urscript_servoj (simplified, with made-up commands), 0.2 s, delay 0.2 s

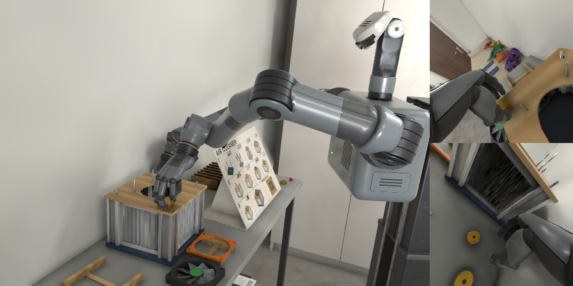R joints 65 56 -82 62 123 -43 -67, 671 -307 46, 8 -11 -99, 42 90 -7, 43, tips 17 17 124, 26 77 125, 6 77 124, -13 40 67. L joints 108 27 -111 91 87 -84 142, 609 29 199, 1 0 -100, -50 -87 0, 35, tips 17 -21 124, 26 -72 124, 6 -73 125, -13 -41 63. Torso joints 747. Base. Camera 502 1084 697, -1 -96 -29, -100 0 6
right: servoj([1.1341, 0.9822, -1.4378, 1.0848, 2.1402, -0.7548, -1.1624])
right: rq_move(140)
right: set_thumb([0.017, 0.017, 0.124])
right: set_index([0.026, 0.077, 0.125])
right: set_middle([0.006, 0.077, 0.124])
right: set_ring([-0.013, 0.040, 0.067])
left: servoj([1.8865, 0.4752, -1.9397, 1.5815, 1.5173, -1.4587, 2.4755])
left: rq_move(162)
left: set_thumb([0.017, -0.021, 0.124])
left: set_index([0.026, -0.072, 0.124])
left: set_middle([0.006, -0.073, 0.125])
left: set_ring([-0.013, -0.041, 0.063])
set_torso([0.747])
set_base([0.000, 0.000, 0.0000])

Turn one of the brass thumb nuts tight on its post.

right: servoj([1.1360, 0.9847, -1.4401, 1.0904, 2.1385, -0.7530, -1.1580])
right: rq_move(139)
right: set_index([0.027, 0.077, 0.125])
right: set_ring([-0.013, 0.041, 0.067])
left: servoj([1.7764, 0.2295, -1.8452, 1.0348, 1.8734, -1.7934, 2.8563])
left: rq_move(164)
left: set_thumb([0.017, -0.021, 0.123])
left: set_index([0.025, -0.072, 0.124])
left: set_middle([0.006, -0.072, 0.125])
left: set_ring([-0.013, -0.040, 0.066])
set_base([0.000, 0.000, 0.0001])
